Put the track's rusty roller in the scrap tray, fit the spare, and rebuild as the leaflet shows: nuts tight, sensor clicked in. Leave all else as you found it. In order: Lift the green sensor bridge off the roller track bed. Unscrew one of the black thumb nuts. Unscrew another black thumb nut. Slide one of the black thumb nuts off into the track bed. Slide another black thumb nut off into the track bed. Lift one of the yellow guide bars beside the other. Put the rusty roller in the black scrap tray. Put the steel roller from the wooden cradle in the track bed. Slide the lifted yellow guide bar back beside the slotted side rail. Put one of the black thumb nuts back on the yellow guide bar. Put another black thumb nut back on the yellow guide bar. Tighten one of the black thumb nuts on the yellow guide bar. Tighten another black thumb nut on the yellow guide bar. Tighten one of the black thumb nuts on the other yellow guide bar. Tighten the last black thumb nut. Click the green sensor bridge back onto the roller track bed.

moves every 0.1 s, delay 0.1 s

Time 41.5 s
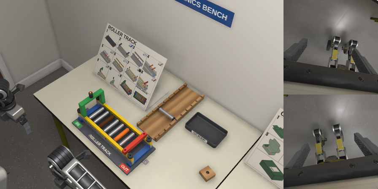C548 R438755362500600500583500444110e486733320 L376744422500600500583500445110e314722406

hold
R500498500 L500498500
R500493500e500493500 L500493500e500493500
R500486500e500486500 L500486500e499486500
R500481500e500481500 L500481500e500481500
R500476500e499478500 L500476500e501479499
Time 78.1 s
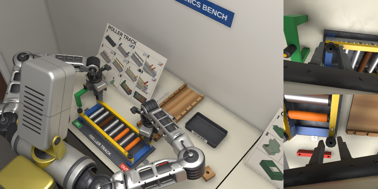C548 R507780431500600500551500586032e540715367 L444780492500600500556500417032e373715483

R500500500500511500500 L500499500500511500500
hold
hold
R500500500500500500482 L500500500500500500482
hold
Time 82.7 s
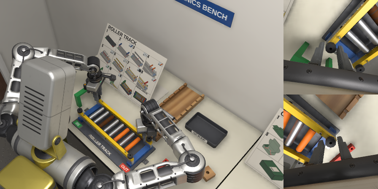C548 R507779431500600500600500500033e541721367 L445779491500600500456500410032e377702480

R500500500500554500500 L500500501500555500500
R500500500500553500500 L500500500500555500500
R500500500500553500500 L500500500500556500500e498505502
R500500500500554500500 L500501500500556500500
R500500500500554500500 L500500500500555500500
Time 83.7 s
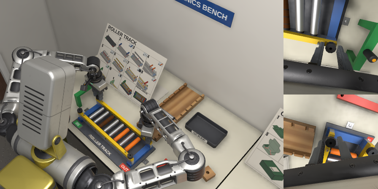C548 R507779431500600500456500410033e541718367 L444779491500600500445500583032e375709482

R500500500500553500500 L500500500500555500500
R500500499500553500500e500496499 L500500500500556500500e499502500
R500500499500554500500 L501500500500555500500
R500499500500554500500 L500500500500555500500
R500500500500553500500 L500500500500552500500
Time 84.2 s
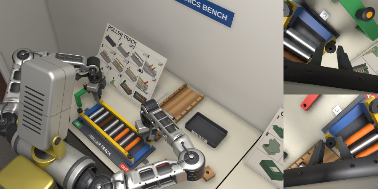C548 R507779431500600500402500479033e541717367 L445780492500600500534500594032e374711482

R500500500500553500500e499496501 L500500500500532500500
R500500500500553500500 L500500500500511500500
R500500501500554500500
R500500500500554500500
R500500500500553500500
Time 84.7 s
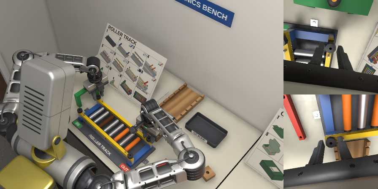C548 R507779431500600500438500579033e540716367 L445780492500600500575500566032e374712483

R500500500500553499500e499495501
R500500500500554500500
R500500500500554500500
R500500500500553500500
R500500500500549500500e499496501
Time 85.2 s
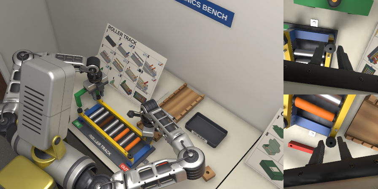C548 R507779431500600500524500597033e540715367 L445780492500600500575500566032e374712483

R500500500500531500500
R500500500500511500500
hold
hold
R500500500500500500481 L500500500499500500482
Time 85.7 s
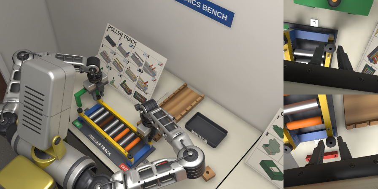C548 R507779431500600500566500575033e540714367 L445780492500600500575500566032e374712483

hold
hold
hold
R500500499500488501500 L500500500501488500500
R500500499500466500500 L500500500501467500500
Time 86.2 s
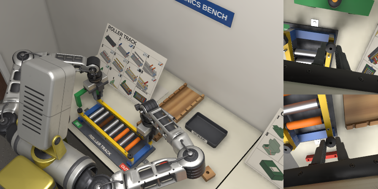C548 R507779431500600500564499577024e540714367 L444780491500600499573501568024e374712483

R500500499499450500500 L500500500500452500500e502495499
R500500500499445500500 L500500500500447500500
R500500500500445500500e500500500 L500500500500446500500
R500500499500446500500 L500500500500446500500
R500500499500445500500 L501500500500446500500e502492498
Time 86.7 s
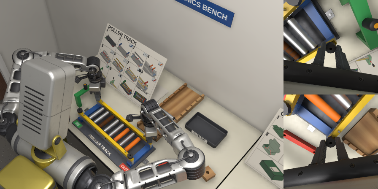C548 R507779431500600500467500594024e540715367 L444780492500600500481500598024e374710482

R500500499500445500500 L500500500500446500500
R500500499500445500500 L500500500500446500500
R500500499500445500500 L500500500500446500500
R500500499500446500500e500500500 L500500500500446500500
R500500499500446500500 L500500500500446500500
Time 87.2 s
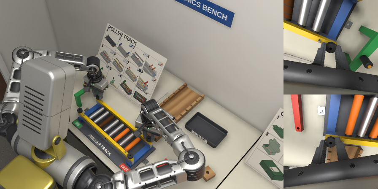C548 R507779431500600500405500530024e541717367 L445779492500600500411500545023e375707482

R500500499500445499500 L500500500500446500500
R500500499500445499500 L500500500500446500500e504491497
R500500499499445500500 L500500500500447500500
R500500499499445500500e500501501 L501500500500447500500
R500500499500445500500 L501500500500446500500
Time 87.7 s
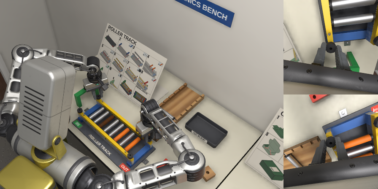C548 R507779431500600500425500433024e541718367 L444779492500600500415500448023e376704480

R500500499500445500500 L500500500500446500500
R500500499500445500500 L500500500500458500500
R500500499500446500500e499498501 L501500500500480500500
R500500499500446500500 L501500500500495500500
R500500499500445500500
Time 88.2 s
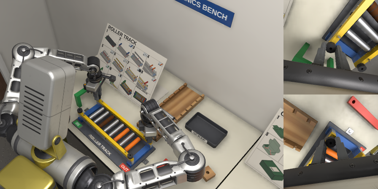C548 R507779431500600500519500402024e541719367 L444779492500600500467500405023e377701480

R500500499500445500500
R500500499500445500500
R500500500500445500500
R500500500499445499500e500499501
R500498500499458499500 L501499500
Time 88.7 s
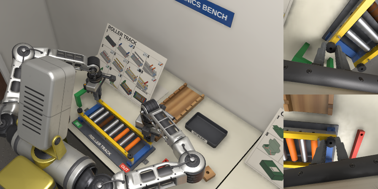C548 R507779431500600500594500466023e541720367 L444779492500600500468500405023e377701480

R500496500500480500500 L501497500
R500496500 L501496500
hold
R500499500500500500500
L499500500
hold
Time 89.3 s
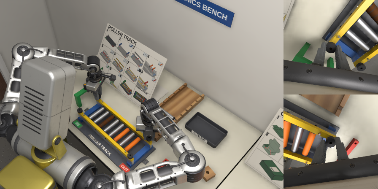C548 R507778431500600500600500494023e541720367 L445778492500600500467500405023e377701479

R498501498500499500500 L499497499
R494502494500496500500 L498493498500501500500
R488504488500492500500 L495494494500504500500
R482506482500488500500 L490500489500508500500
R480509480500487500500 L485506485500512500500
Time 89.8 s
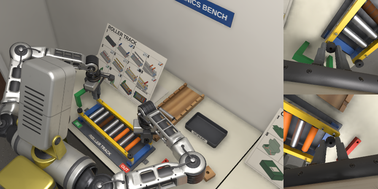C548 R504779427500600500600500502023e541720366 L443777490500600500463500407023e375700479

R482512483500489500500 L481510481500515500500
R488517489499493500500 L482513482499514500500
R495521495 L486518487499510500500
R499521499 L492522492500506501500
R501515500 L497522497
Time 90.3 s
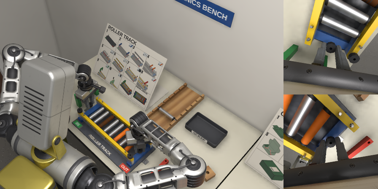C548 R497789420500600499599500516023e542725365 L434785481500600500443500418023e368703480

R500508500 L500518499
R500503500 L500514500e500512504
L500508500e498510503
hold
hold
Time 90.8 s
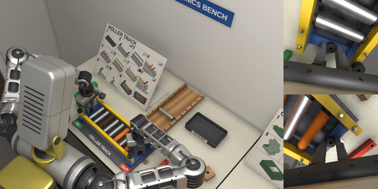C548 R497791420500600500599500516023e542726365 L434791481500600500443500418023e368707481

L500500500
hold
R500500500500499500515 L500500500500500500515
R500500500500499500509 L500500500500500500509
hold
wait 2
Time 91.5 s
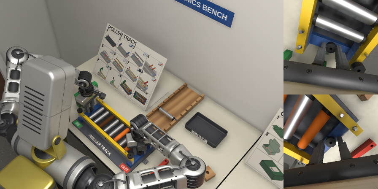C548 R497791420500600500599500517032e542726365 L434791481500600500443500418023e368707481

hold
R500496500 L500495500
R500488500e500491499 L500487500
R500476500e500485498 L500476500
R501463499 L501465499
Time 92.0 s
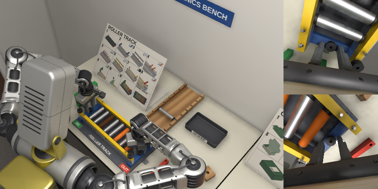C548 R497787420500600500599500517032e542722364 L434787481500600500443500418032e367705480

R501463497500510500495 L504465498500507500500
R501476496500528500500 L508478496500520500500
R502488496500542500500 L514490494500533500500
R503493496500547500500e500493494 L519497491500543500500
R502493496500548500500e500492494 L521500490500549500500
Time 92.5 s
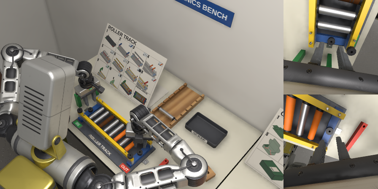C548 R498774419500600500598500480027e542718362 L438775479500600500422500437032e368702479

R502494495500549500500e500494494 L521502489500550500500
R502494495500549500500 L522502489500550500500
R503494495500549500500 L522501490500551500500
R503494495500549500500 L522501490500551500500
R502494494500549500500e500494491 L522501489500551500500e522504499
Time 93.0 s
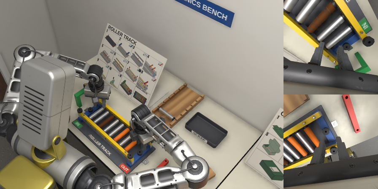C548 R499770416500600500544500410027e542715358 L450776474500600500403500526032e380704481

R502495494500549500500e500493491 L522501489500550500500e522503498
R502494494501549500500e500495492 L522501489500550499500e520506498
R502494495500548500500e500496492 L521501490500551499500e520507498
R503494495500548500500e499495493 L521501490500551500500e521507497
R503494495500549500500e499495492 L522501489500551500500e523506496
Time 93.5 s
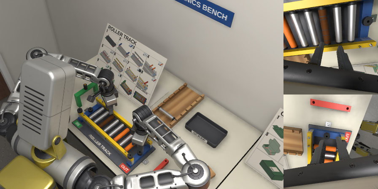C548 R501767413500600500447500415027e542711353 L463776467500600500475500597032e394708480

R502494494500549500500e499495493 L522501489500550500500
R502495494500549500500e500497492 L521501490500548500500
R503495494500549500500e499496492 L519502491500546500500
R503494495500547500500e499495493 L514507493500536500500
R502494495500544500500e498494494 L509514495500520500500
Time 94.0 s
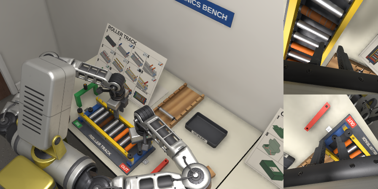C548 R502764410500600500402500482027e542709350 L473777463500600500554500584032e404711477

R501496496500536500500 L504518498500508500500
R501497497500525500500 L501517500
R501498499500514500500 L500511500
R500499500500506500500 L500505500
R500500500 L500501500500500499475
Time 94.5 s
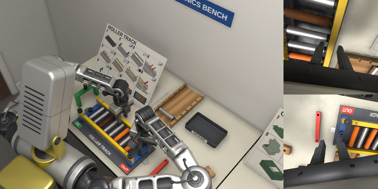C548 R503762408500600500408500540027e541708347 L476785461499600500569500572032e407716477

hold
L500500500
hold
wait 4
R500501500
hold
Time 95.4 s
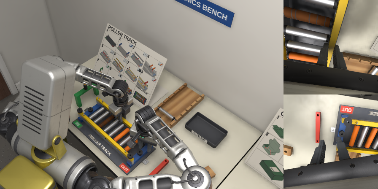C548 R503762408500600500408500540027e541708347 L476785461500600500569500572013e407716477

hold
hold
L500492500
L500484499
L497478497
L492477493
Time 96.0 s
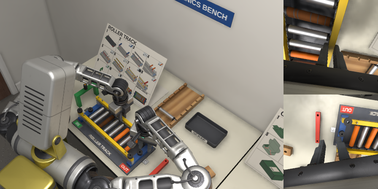C548 R503762408500600500408500540027e541708347 L476780461500600500569499572013e406713477

L482485482499500501500
L473493473
L468498467
L467498467
L471499471
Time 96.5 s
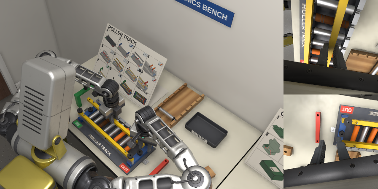C548 R503762408500600500408500540027e541708347 L463775448500600500569500572013e398708479

L478500478
L488504488
L496508496e500500500
hold
hold
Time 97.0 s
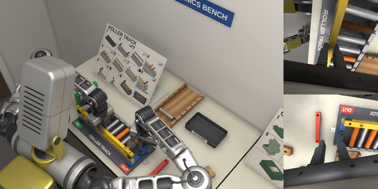C548 R503762408500600500408500540027e541708347 L456777440500600500569500572013e396708479

hold
L501500500
L501501500500500500519
hold
hold
hold
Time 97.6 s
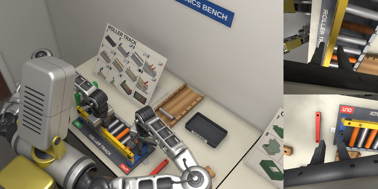C548 R503762408500600500408500540027e541708347 L456777440500600500569500572032e396708479

L499498500
L500492500
R499500501 L500484501
R495501505500501500500 L496478506
R489503512500502500500 L490475513
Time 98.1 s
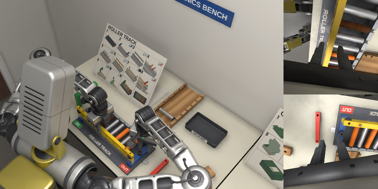C548 R503762409500600500409500540027e541708347 L456772441500600500569500572032e396706479

R481505522500504500500 L482482524
R474506531500506500500 L474491535
R468507536500507500500 L469496541
R466508538500507500500e483491553 L468497542e453505502
R466508538500507500500e479492551 L469496542
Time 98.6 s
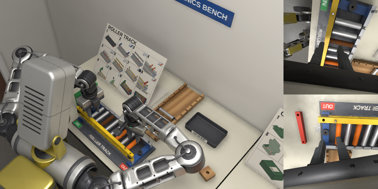C548 R487766425500600500414500550027e535703373 L441765460500600500569500572032e372706481

R466508538501508500500 L469496542
R466508539501508500500 L469496543
R466508539501507500500 L469496542
R466508539500507500500 L471496539
R467508538500508501500 L474497535
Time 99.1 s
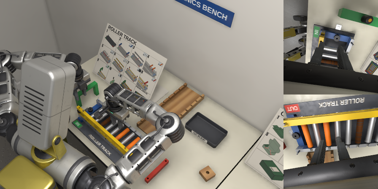C548 R468770446501600499422501562027e520704398 L424763482500600499569500572032e352711478

R469510536501507501500 L481498526
R473513532501506500500 L488498516
R483521521501504500500 L494499508
R493529510
R499528503
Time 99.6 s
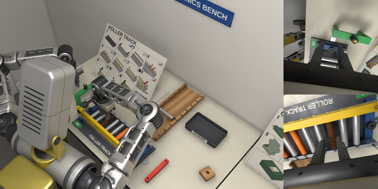C548 R456778459500600499428500569027e507709410 L417762490500600500569500572032e347713476

R501522500
R501517499
R501513500
R500508500
hold
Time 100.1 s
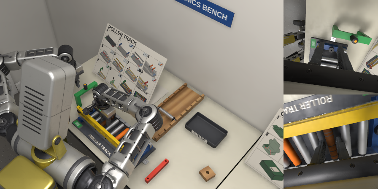C548 R456789460500600500428500569027e506715411 L418762490500600500569500572032e347713477

hold
R500499500500500500482
hold
hold
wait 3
R501499500502500498500
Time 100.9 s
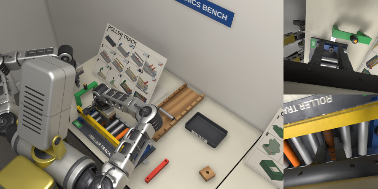C548 R456789460500600500428500569019e506715411 L418762490500600500569500572032e347713477

R501497500504500495500
R500494500506500493500
R501493500508500492500
R503495503506500494500
R506496505e497493500
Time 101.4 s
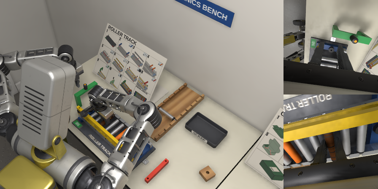C548 R456787460510599511428500569019e504710411 L418762490500600500569500572032e347713477

R508497507501500499500
R508495508
R508488508500500500500
R508480507
R513473505499497500500
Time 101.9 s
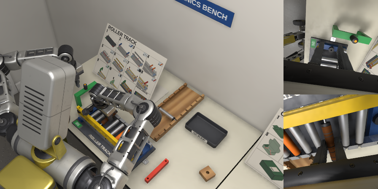C548 R460784464512599512428500569019e504708411 L418762490500600500569500572032e347713477

R521472503498494499500
R534481498497488499500
R546494493496481498500
R553501490495478497500
R555502490495478496500
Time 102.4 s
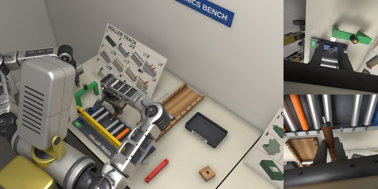C548 R478773464512599510414505551019e517705401 L418762490500600500569500572032e347713477

R554501490496478495500
R554501491496478495500
R555501491496478495500
R555502491497478495500
R555503493498478494500e515502478
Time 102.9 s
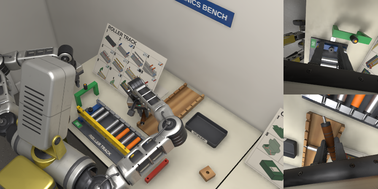C548 R505774459516598508402515516019e527707391 L418762490500600500569500572032e347713477

R555503495498478494500
R555503496498478494500
R555505497499478494500
R555506498499478494500
R553508498499478494500
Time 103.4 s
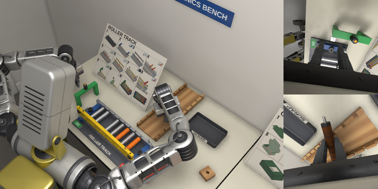C548 R535776457522597512407525475019e534710380 L418762490500600500569500572032e347713477

R549510499500479494500
R545512499501481495500
R543513500502482495500
R540515500502482495500
R532519500501485496500
